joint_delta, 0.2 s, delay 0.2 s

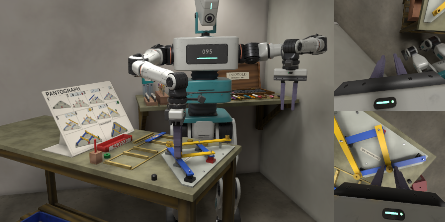R joints 84 18 -93 54 -92 82 -46, 600 -156 60, 0 0 -100, 99 -13 0, 34. L joints 117 76 -114 125 -83 89 29, 351 328 168, 0 0 -100, -32 -95 0, 31. Torso joints 319. Base. Camera 1601 -176 435, -98 -2 -22, -1 100 -2

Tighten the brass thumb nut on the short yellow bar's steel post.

R500502499504500498018500 B500500500
